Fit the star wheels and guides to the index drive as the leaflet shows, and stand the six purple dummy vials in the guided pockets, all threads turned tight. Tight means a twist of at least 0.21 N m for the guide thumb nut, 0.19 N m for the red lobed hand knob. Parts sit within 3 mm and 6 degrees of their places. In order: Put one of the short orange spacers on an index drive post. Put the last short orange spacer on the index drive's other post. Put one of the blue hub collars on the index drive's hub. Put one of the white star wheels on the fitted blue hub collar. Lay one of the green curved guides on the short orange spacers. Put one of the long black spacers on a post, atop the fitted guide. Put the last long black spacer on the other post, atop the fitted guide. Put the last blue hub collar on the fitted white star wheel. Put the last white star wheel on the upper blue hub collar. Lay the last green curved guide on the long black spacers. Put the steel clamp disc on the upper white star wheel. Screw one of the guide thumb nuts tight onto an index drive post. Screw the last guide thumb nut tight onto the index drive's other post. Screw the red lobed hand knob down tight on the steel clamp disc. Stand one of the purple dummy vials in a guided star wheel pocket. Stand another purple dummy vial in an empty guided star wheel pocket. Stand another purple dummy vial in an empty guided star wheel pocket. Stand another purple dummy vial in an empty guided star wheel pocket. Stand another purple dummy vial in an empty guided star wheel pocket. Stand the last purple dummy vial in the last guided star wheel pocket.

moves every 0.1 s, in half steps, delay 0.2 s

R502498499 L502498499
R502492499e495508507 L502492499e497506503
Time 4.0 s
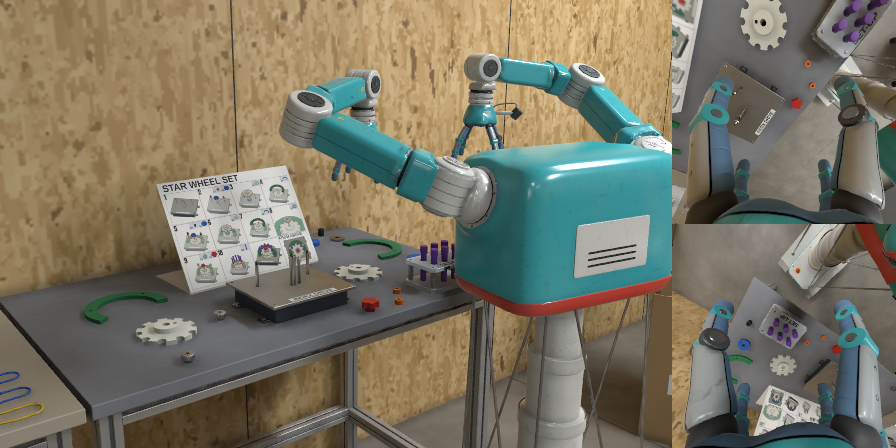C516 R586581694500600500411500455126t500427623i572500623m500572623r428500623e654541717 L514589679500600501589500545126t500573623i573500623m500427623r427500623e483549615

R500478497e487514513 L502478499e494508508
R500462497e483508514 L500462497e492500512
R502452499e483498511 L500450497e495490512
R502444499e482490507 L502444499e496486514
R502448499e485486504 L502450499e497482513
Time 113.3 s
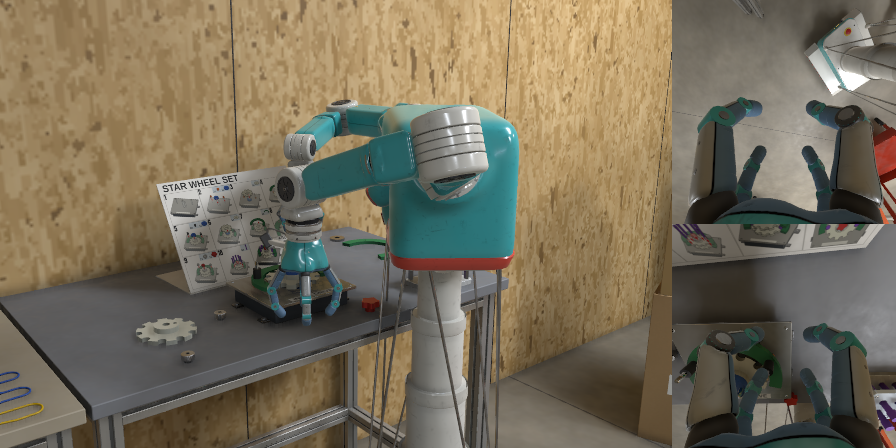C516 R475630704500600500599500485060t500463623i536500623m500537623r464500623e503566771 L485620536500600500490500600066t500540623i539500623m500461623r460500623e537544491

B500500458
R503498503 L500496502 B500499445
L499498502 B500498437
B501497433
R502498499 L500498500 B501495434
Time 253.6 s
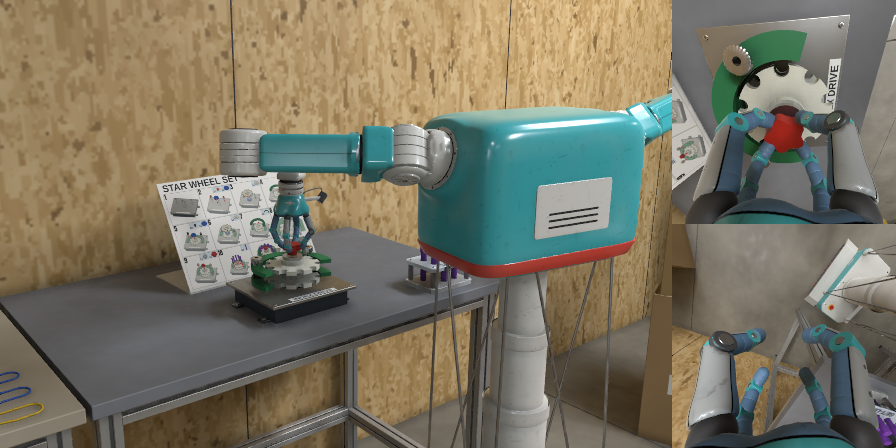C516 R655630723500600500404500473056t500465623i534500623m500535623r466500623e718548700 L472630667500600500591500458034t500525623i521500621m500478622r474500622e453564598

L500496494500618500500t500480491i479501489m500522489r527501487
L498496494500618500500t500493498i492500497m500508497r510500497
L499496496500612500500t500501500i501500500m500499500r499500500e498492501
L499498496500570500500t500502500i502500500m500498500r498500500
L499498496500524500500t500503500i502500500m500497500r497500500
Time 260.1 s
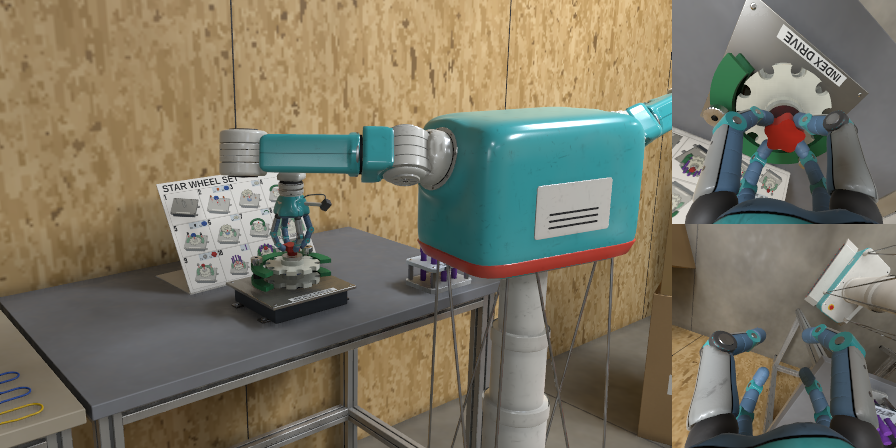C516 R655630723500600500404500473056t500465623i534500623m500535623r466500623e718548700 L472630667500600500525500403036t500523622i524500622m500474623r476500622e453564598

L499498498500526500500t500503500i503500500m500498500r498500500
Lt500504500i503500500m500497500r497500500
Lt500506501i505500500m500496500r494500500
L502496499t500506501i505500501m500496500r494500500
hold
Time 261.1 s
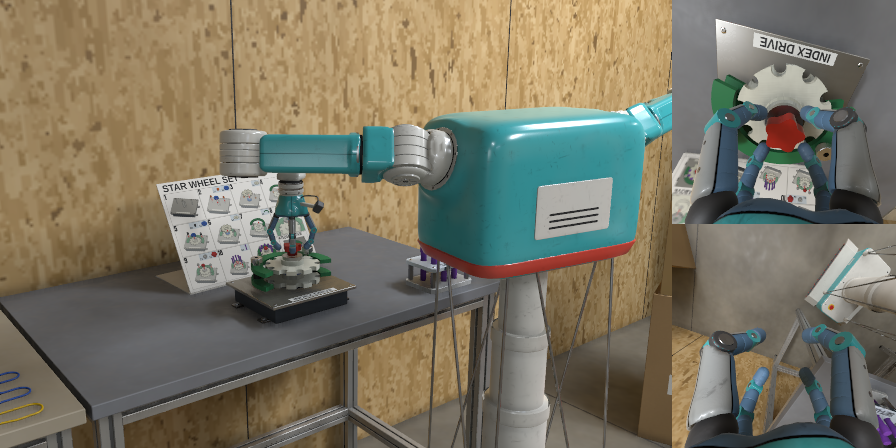C516 R655630722500600500404500473056t500465623i534500623m500535623r466500623e718548700 L471630667500600500539500408053t500533623i533500623m500466623r467500623e453563598

L501498498500382500500
L499498498500382500500
L499498498501380502500
L502498499501380502500
L502498499500382500500
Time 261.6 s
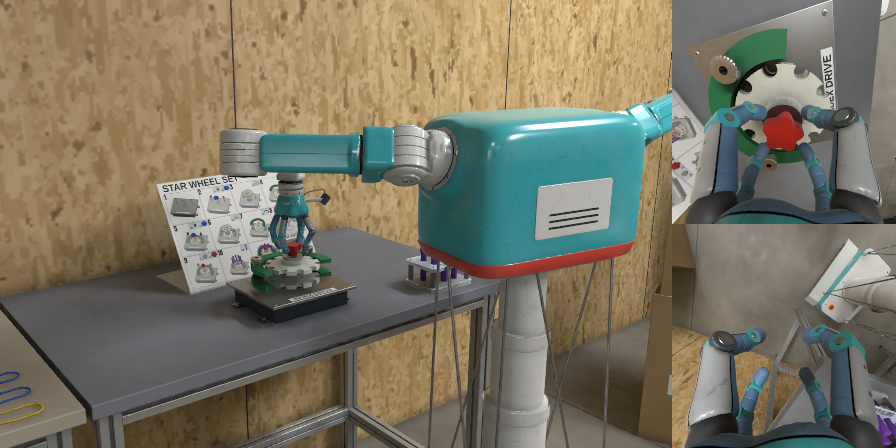C516 R655630722500600500404500473056t500465623i534500623m500535623r466500623e718548700 L471630666500600500599500484054t500533623i533500623m500466623r467500623e453564597

L500496500500382500500e499494502
L499496498500380500500
L499496498501380502500
L501498498498382501500
L502498499498382501500
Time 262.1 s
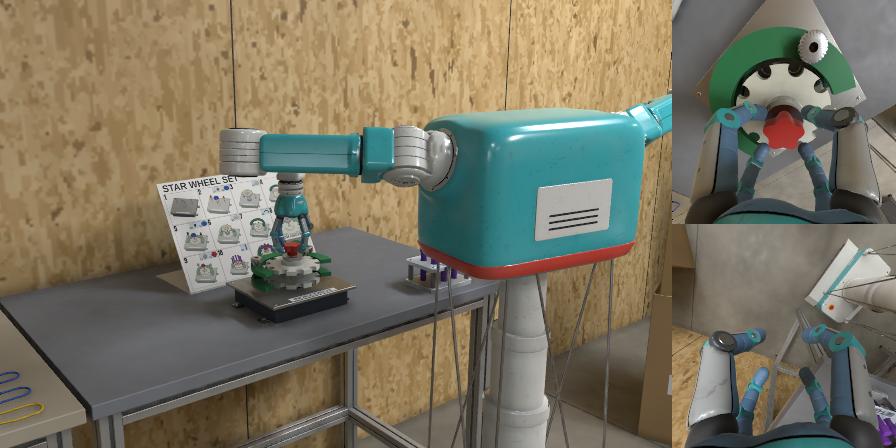C516 R655630722500600500404500473056t500465623i534500623m500535623r466500623e718548700 L471630666500600500557500582054t500533623i533500623m500466623r467500623e453563597

L500498500501380502500
L500498500501380502500t500497500i496500500m500505500r504500500
L501498498500380500500t500490500i490500500r510500500
L501498498500388500500i495500500m500506500r505500500
L499498498498428501500t500496500i495500500m500506500r505500500
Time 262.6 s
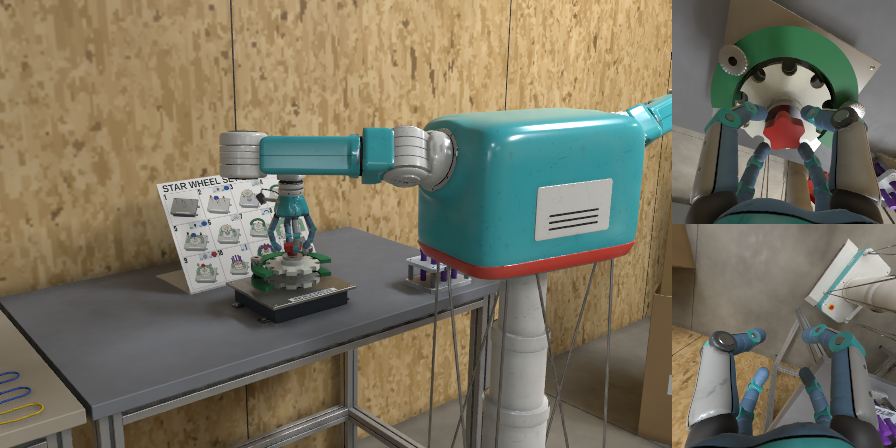C516 R655630722500600500404500473056t500465623i534500623m500535623r466500623e718548700 L472630666500600500451500587047t500530623i530500623m500469623r471500623e453565597

L499498498498476501500t500501500i500500499m500506500r503500500
L501498498500534500500t500494498i490500497m500509497r509500497
L501496498502582499500t500481492i475500488m500523488r524500488e500492500
L500496500502602499500t500478490i470500485m500527485r528500485
L502496499500604500500i470500484r527500485
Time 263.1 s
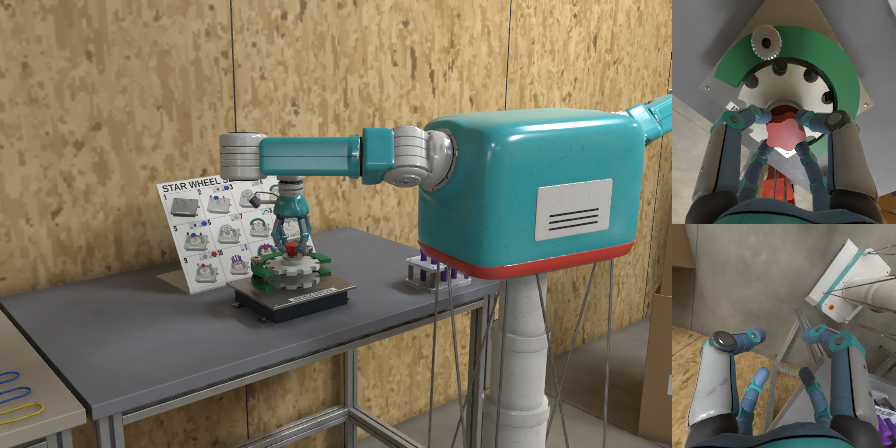C516 R655630722500600500404500473056t500465623i534500623m500535623r466500623e718548700 L472630666500600500449500586036t500525623i526500623m500476623r476500622e453565597

L501496498500606500500t500482492i473500487m500524488r523500488
L501496498500606500500t500484493i475500489m500521490r520500490
L501496498499606498500t500485493i476500489m500520491r519500491
L501496498499606498500i477500490m500519491r518500491
L502496499501606498500t500486494m500518492r518500492
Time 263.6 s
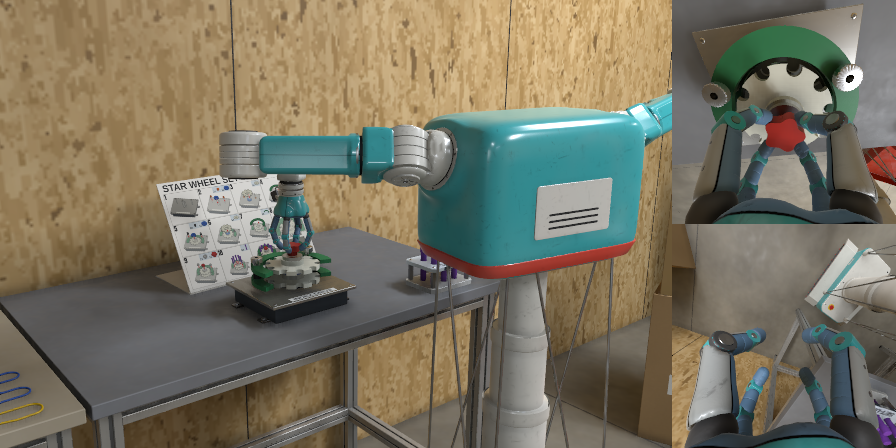C516 R655630723500600500404500473056t500465623i534500623m500535623r466500623e718548700 L471630666500600500553500585035t500524623i526500623m500476622r477500622e453564598

L502496499501604498500t500484493i475500489m501521490r520500490e499494498
L502496499500604500500t500482491i473501486m501523488r522501488
L502496499500606500500t500481490i471501484m501525486r525501486
L501496498499606498500t500483492i474501488m501522489r521501489
L501496498499606498500t500486493i478501490m501519491r518501491
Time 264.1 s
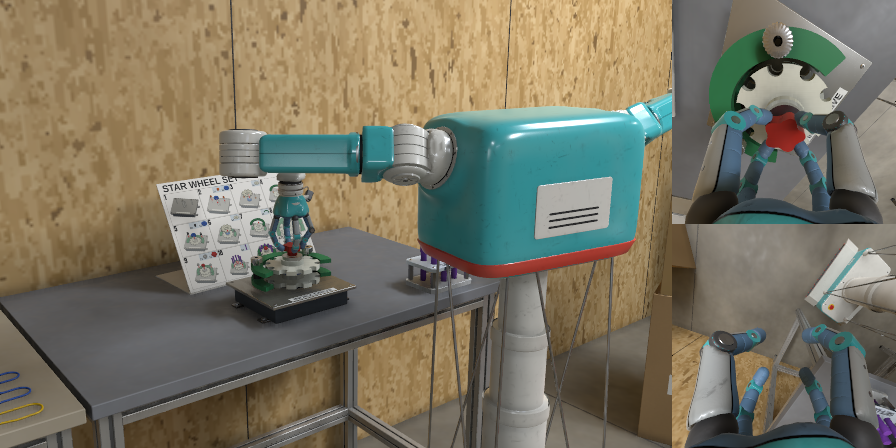C516 R655630723500600500404500473056t500465623i534500623m500535623r466500623e718548700 L471630667500600500600500503034t500524622i526500622m500476622r477500622e453564598

L503496497500606500500t500483492i474501488m501522489r522501489
L503496497500598500500t500481491i471501486m501525487r525501487
L503496497499562498500t500480490i469501484m501528485r527501485
L503496497499524498500i469501483m501527485r526501485
Li470501484m501527485
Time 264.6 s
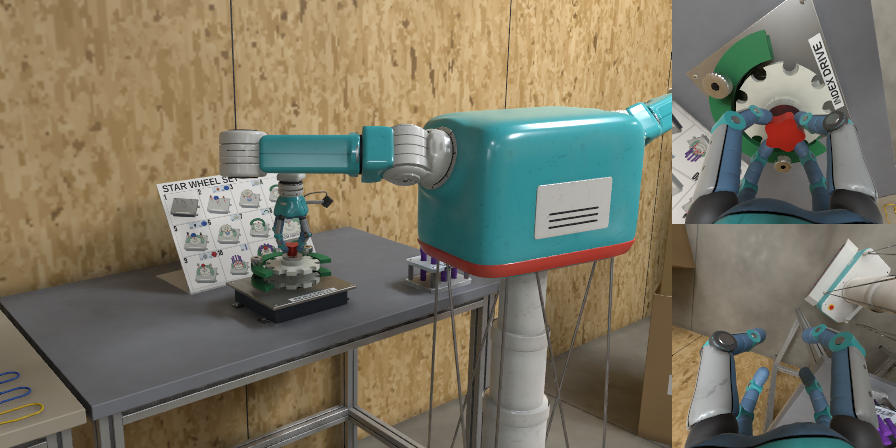C516 R655630723500600500404500473056t500465623i534500623m500535623r466500623e718548700 L471630667500600500575500434035t500523622i526500623m500475622r478500622e453564597

Lt500482490m501527485r525501486
Lt500486494i477500490m501521491r519500491
L502494499t500495499i492500498m500508498r507500498
L502492499t500501500i501500500m500499500r499500500
Lt500502500i502500500m500498500r498500500
L502490499t500503500i503500500m500498500r497500500
L502480499t500504500i504500500m500497500r497500500
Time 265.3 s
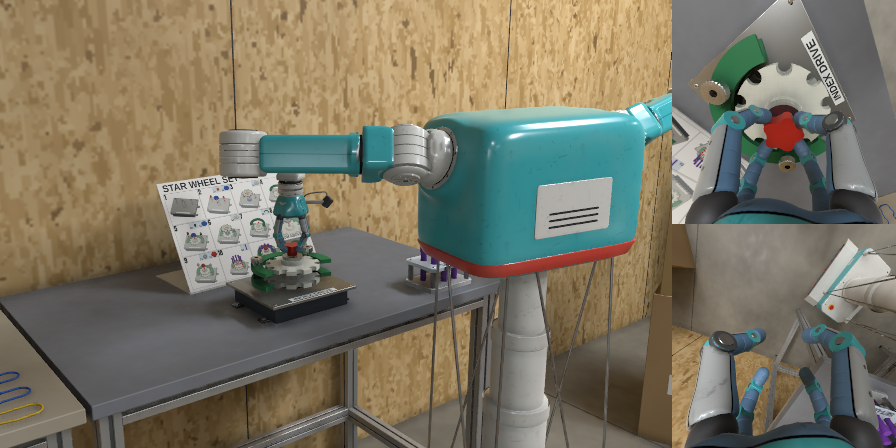C516 R655630722500600500404500473056t500465623i534500623m500535623r466500623e718548700 L471630666500600500574500433040t500525623i528500623m500471623r475500623e453564597

L502466499t500508500i506500500m500493500r491500500
L514448505500504500500t500507500m500494500
L532438512500510500500t500505500m500497500r494500500e503474518
L561460525500518500500e505490540
L584490533500524500500t500496500i496500500m500505500r504500500e508512560
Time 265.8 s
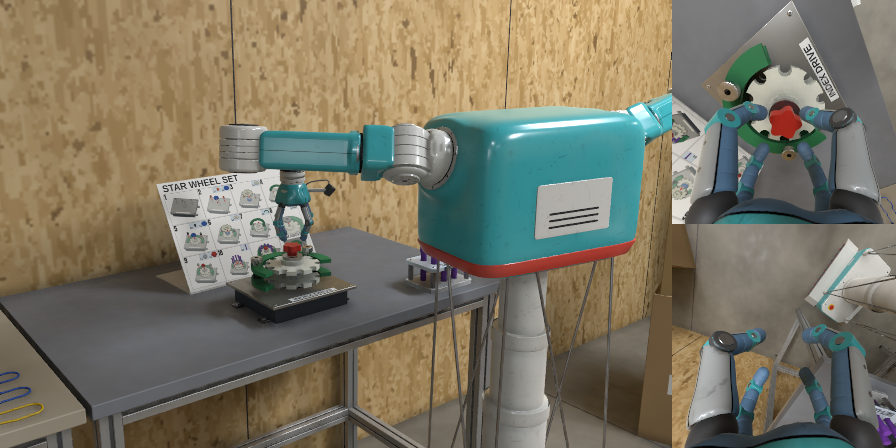C516 R655630722500600500404500473056t500465623i534500623m500535623r466500623e718548700 L476618669500600500570500429054t500533623i534500623m500465623r466500623e453559599

L593504539500526500500t500489500i488500500m500512500r511500500e514518575
L593508539500526500500t500489500m500512500r511500500
L593510537500526500500t500493498i488500496m500512496r511500497
L593510537500526500500t500498500i497500500m500503500r502500500
L593508539500526500500t500494498i491500497m500509497r508500497
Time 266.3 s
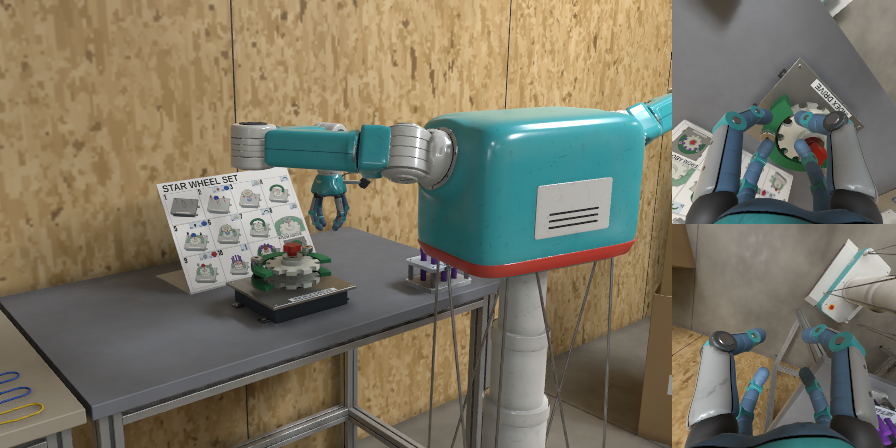C516 R655630723500600500404500473056t500465623i534500623m500535623r466500623e718548700 L499620678500600500553500415032t500522622i523500623m500477623r477500622e458564618

L593508537500528500500t500485494i479500490m500521490r521500490
L593508537502528499500t500498500i497500499m500504499r503500499
L595508537501526498500t500506503i508500504m500493504r494500504
L595508537499526498500m500487506r488500506
L593510537500526500500
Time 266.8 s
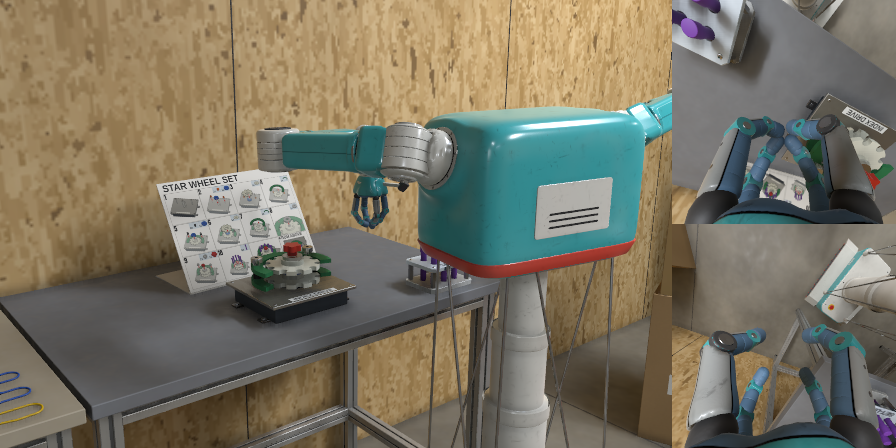C516 R655630722500600500404500473056t500465623i534500623m500535623r466500623e718548700 L524623689500600500530500405017t500517621i514500620m500487620r486500620e470569640

L593508539502526499500i503500501
L593510537502526499500
L586514533500524500500
L572520528500522500500
L544522517502514499500
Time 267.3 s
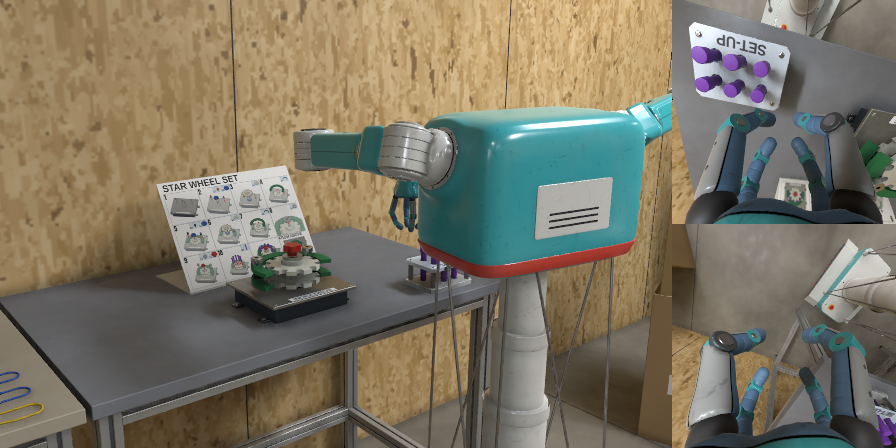C516 R655630722500600500404500473056t500465623i534500623m500535623r466500623e718548700 L549627699500600499506499400030t500522623i522500623m500479623r479500623e490571658

L516524504
L502516499
L500508500
hold
L501498498
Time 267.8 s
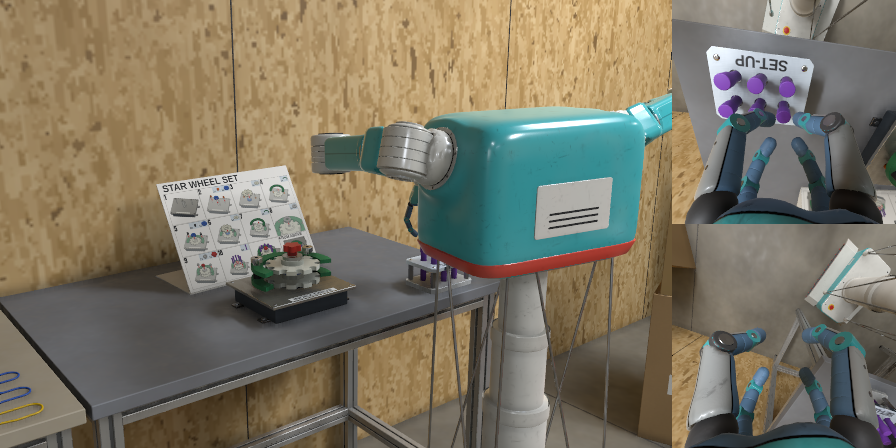C516 R655630722500600500404500473056t500465623i534500623m500535623r466500623e718548700 L555632702500600500500500400030t500522623i522500623m500478623r479500623e496574660

hold
hold
hold
L501508498
L501520498
L501530498
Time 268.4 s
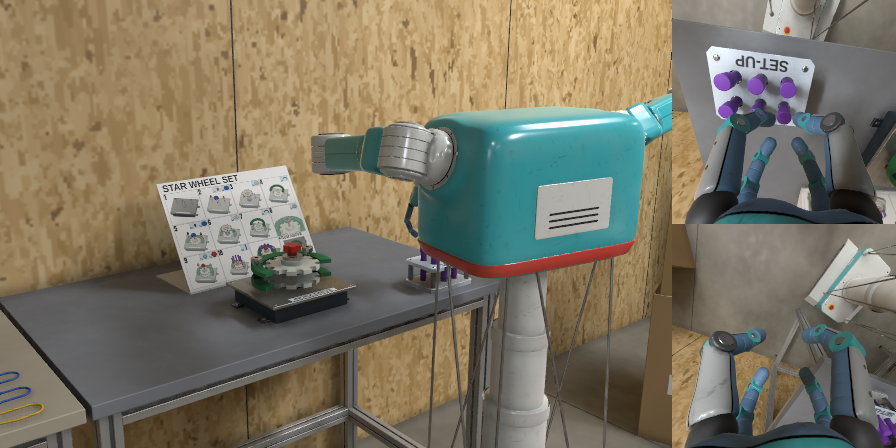C516 R655630722500600500404500473056t500465623i534500623m500535623r466500623e718548700 L555634701500600500500500400030t500522623i522500623m500478623r479500623e496575660

L501532498
L501526498
L501516498t500495500i496500500m500504500r503500500
L499508498i495500500m500505500r504500500
Lt500495500i495500500r504500500
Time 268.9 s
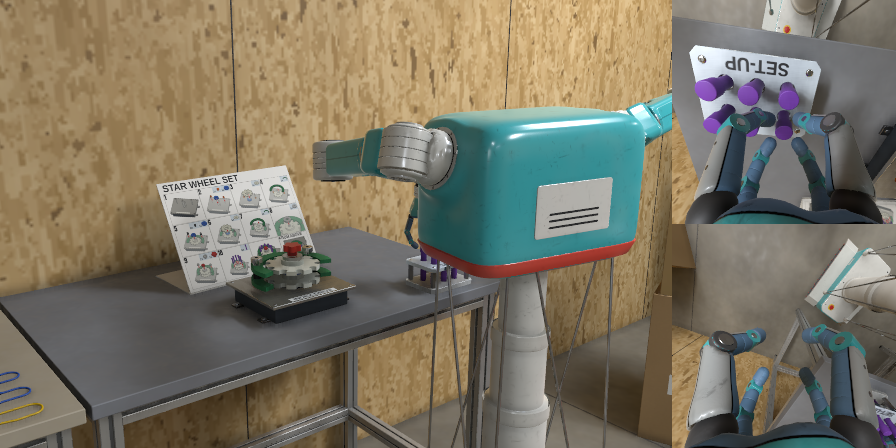C516 R655630722500600500404500473056t500465623i534500623m500535623r466500623e718548700 L555641701500600500500500400029t500521623i521500623m500479623r479500623e496579660

L500500500t500495500i495500500m500505500r504500500
Li496500500m500504500r504500500
Lt500496498i494500497m500506498r505500498
Lt500490494i484500491m500516491r515500492
L499494498t500486491i479500487m500521487r520500488
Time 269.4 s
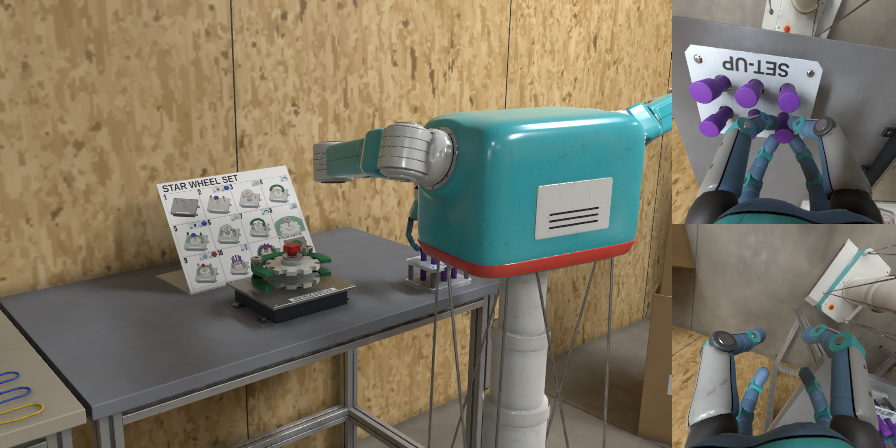C516 R655630722500600500404500473056t500465623i534500623m500535623r466500623e718548700 L555642701500600500500500400017t500515623i515500623m500484623r484500623e496579660

L499482498t500487492i482500489m500520488r519500489
L502464499t500485492i479500487m500523486r522500487
L502442499t500484490i476500484m500525483r525500484
L499424498t500483490m500526482r525500483
L498408499r525500484
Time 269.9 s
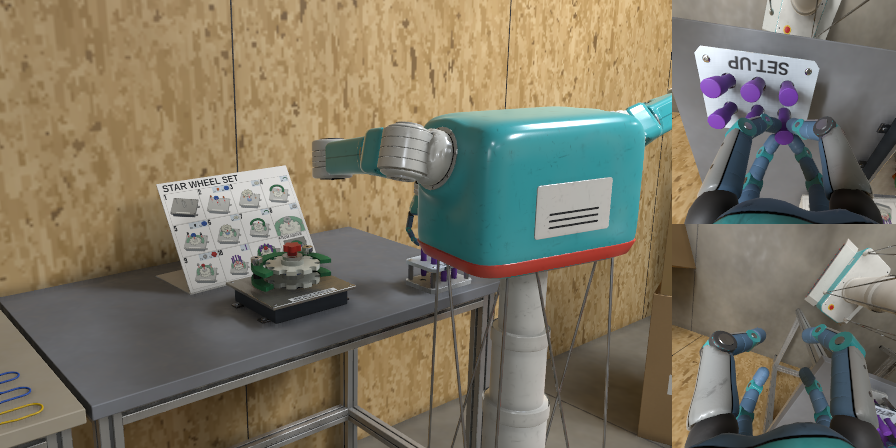C516 R655630723500600500404500473056t500465623i534500623m500535623r466500623e718548700 L555635701500600500500500400014t500513622i513500622m500486622r485500622e496575660

L490402494500498500500m500526483
L459426480500488500500
L424456465498476501500
L407472457498470501500t500484490i477500485m500525483r524500484
L405476455500470500500
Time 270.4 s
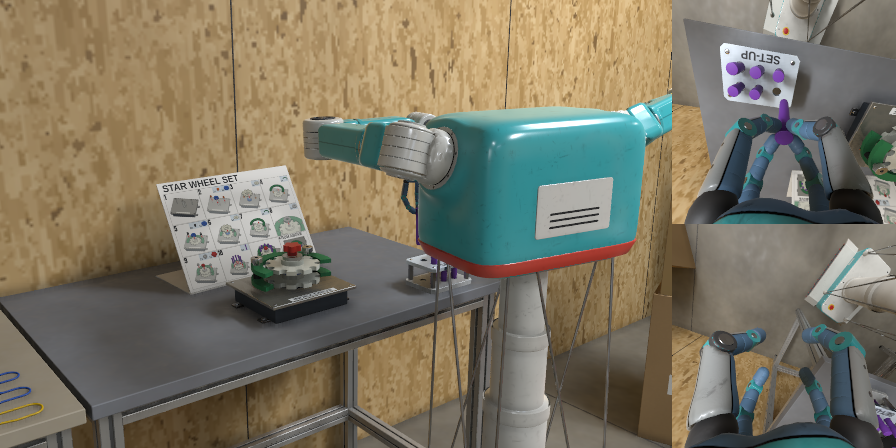C516 R655630723500600500404500473056t500465623i534500623m500535623r466500623e718548700 L546615697500600500509500400014t500513622i513500622m500486622r486500622e487564656

L407478455500470500500
L405478455498470501500
L403478456498470501500
L405478455500470500500
L407478455501472502500
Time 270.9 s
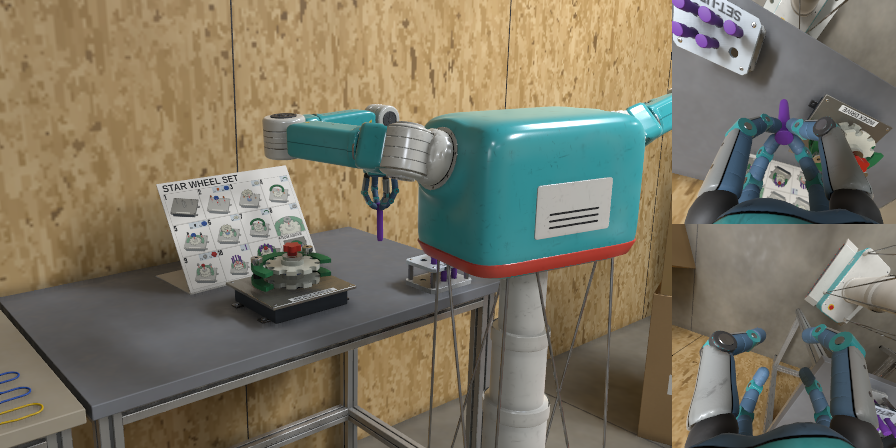C516 R655630722500600500404500473056t500465623i534500623m500535623r466500623e718548700 L520609685500600500537500407014t500513622i513500622m500486622r486500622e467561636

L405478455498472501500
L405478455498470501500
L405478455500470500500
L405478455501470502500
L405476455499470502500
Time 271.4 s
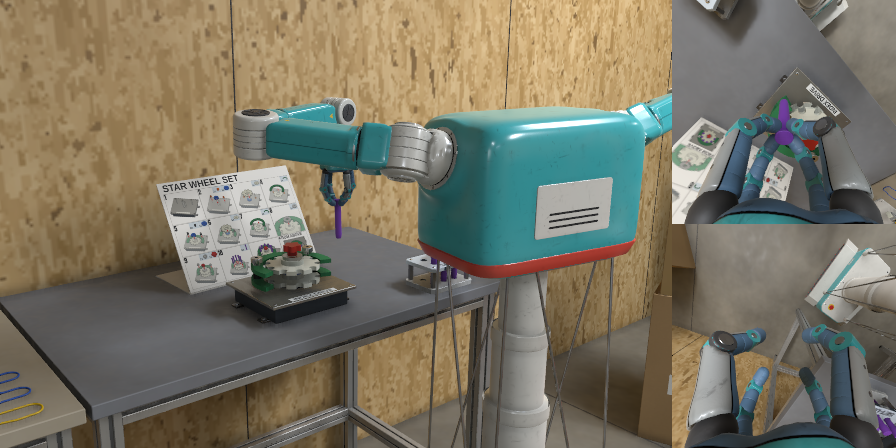C516 R655630723500600500404500473056t500465623i534500623m500535623r466500623e718548700 L494604673501600500561500421014t500513622i513500622m500486622r486500622e456556612

L405476455498470501500
L405480455500470500500
L407490455500470500500
L414506457501472502500
L438540471501482502500
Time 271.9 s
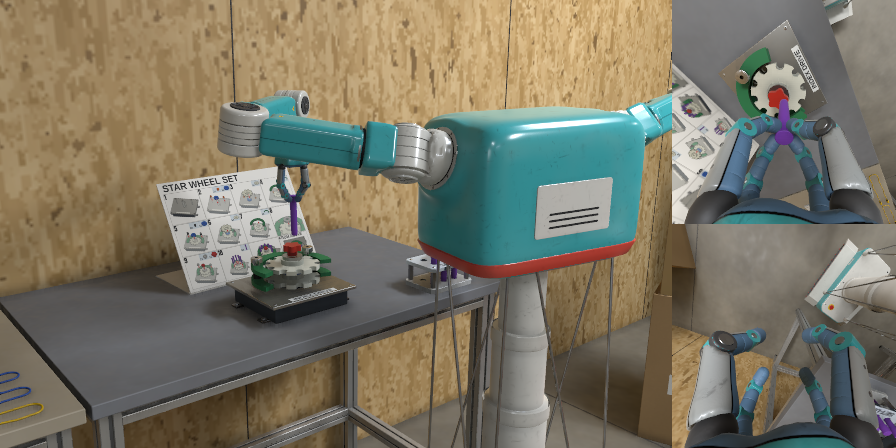C516 R655630722500600500404500473056t500465623i534500623m500535623r466500623e718548700 L466600660500600500582500443014t500513622i513500622m500486622r486500622e454551590

L467568484498490501500
L488562493i478499486m499526483r524499484
L497540497
L501518498
L502506499
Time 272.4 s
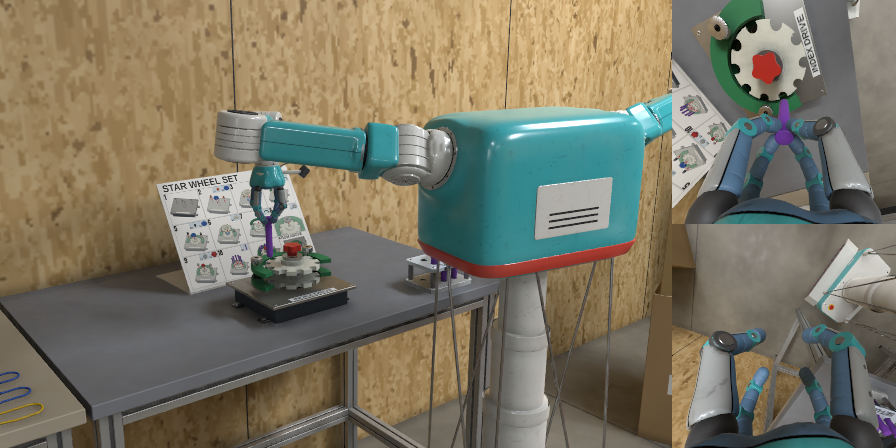C516 R655630723500600500404500473056t500465623i534500623m500535623r466500623e718548700 L459613657500600499586499449014t500513622i513500622m500486622r486500622e454554585

L500502500
hold
Li478499486m499526482r524499484
Li478499486m499526482r524499484
Li478499486m499526482r524499484
Li478499486m499526482r525499484
L502498499i478499486m499526482r525499484
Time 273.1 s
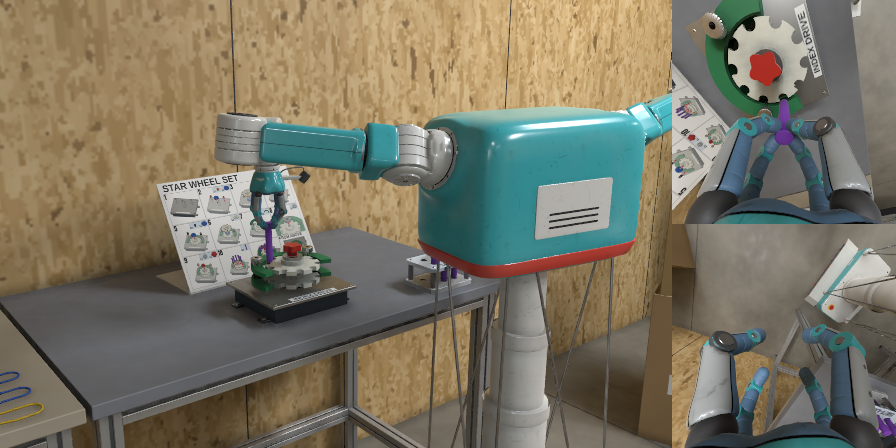C516 R655630722500600500404500473056t500465623i534500623m500535623r466500623e718548700 L459614657500600499586500449014t500513622i513500622m500486622r486500622e454555585

L506510498502500501500i478499486m499526482r525499484
L508522500505500503500i478499486m499526482r525499484e501498496
L506532498503500503500i478499486m499526482r525499484
L502538499i478499487m499526483r525499484
L501548498i478499487m498526483r525499484
L499554498i478499486m498526482r525499484
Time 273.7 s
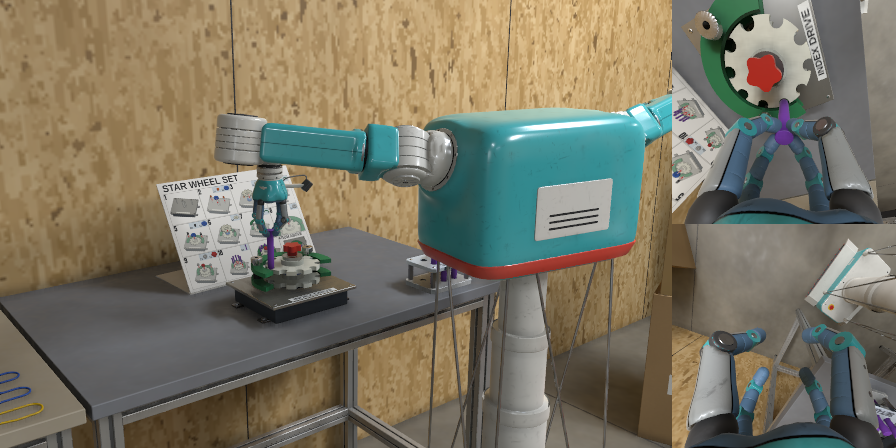C516 R655630722500600500404500473056t500465623i534500623m500535623r466500623e718548700 L460621657498600501586502449014t500513622i513500622m500486622r486500622e454556585

L502544499t500484491i478499486m498526482r524499484
L502528499t500488494i483499491m499520488r519499489
L499514498t500496498i494500497m500507497r507500497
L499506498t500501500i501500500m500499500r499500500
Lt500502500i502500500m500498500r498500500
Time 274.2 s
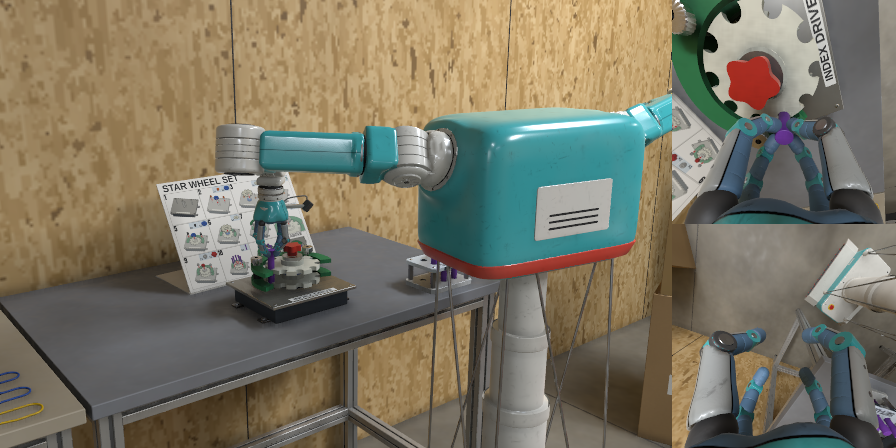C516 R655630722500600500404500473056t500465623i534500623m500535623r466500623e718548700 L460632657498600501586502449014t500513622i513500622m500486622r485500622e453561587

Lt500503500i503500500m500497500r497500500
hold
hold
Lt500502500i503500500m500499500
L502494499t500502500m500499500r499500500
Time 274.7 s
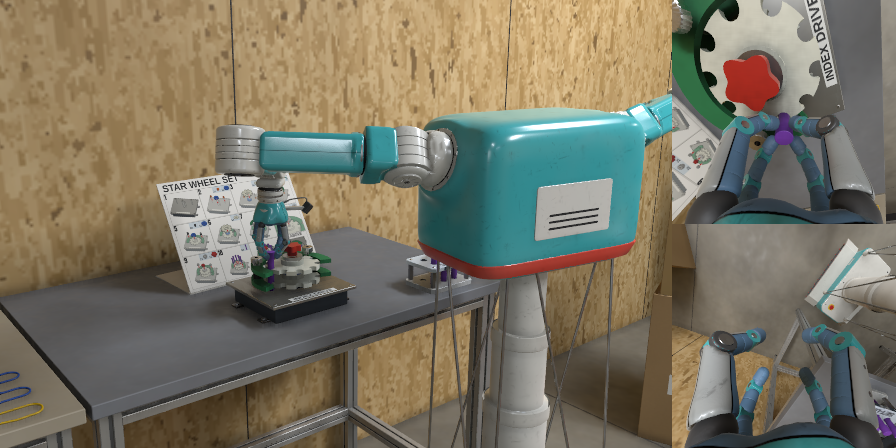C516 R655630722500600500404500473056t500465623i534500623m500535623r466500623e718548700 L460632657498600501586502449021t500517622i516500622m500482623r482500622e453561587

L502478499t500503500i503500500m500498500
L504460499t500502501i502500501r499500501
L518442504500504500500r499500501
L537434513500510500500
L566456523500520500500
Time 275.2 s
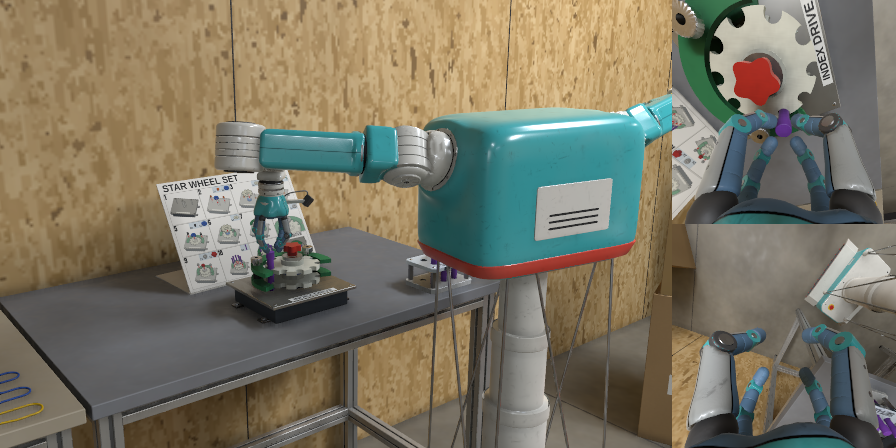C516 R655630722500600500404500473056t500465623i534500623m500535623r466500623e718548700 L462623658498600502585502447027t500520623i520500623m500480623r480500623e453558586

L589488532498526501500t500502500i502500500m500498501r498500500
L599504535498530499500
L599506537499530498500
L599506535500530500500
L601506535500530500500e514518583
